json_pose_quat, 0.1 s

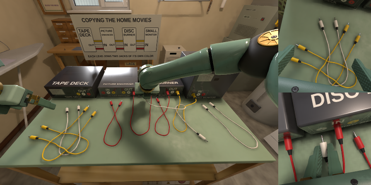R 609 -37 48, 45 0 -89, 1 -100 1, 12. L 426 366 171, 43 -1 -90, -1 -100 1, 110. Base. Head 0 41. Camera 179 0 452, 75 0 -66, 0 -100 0
{"right": {"position": [0.609, -0.037, 0.048], "rotation": [0.003, 0.973, 0.006, 0.230], "gripper": 0.012}, "left": {"position": [0.426, 0.366, 0.171], "rotation": [0.004, 0.975, -0.003, 0.222], "gripper": 0.110}, "base": [0.000, 0.000, 0.000], "head": [0.000, 0.722]}

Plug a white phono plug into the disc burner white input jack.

{"right": {"position": [0.613, -0.038, 0.046], "gripper": 0.000}}
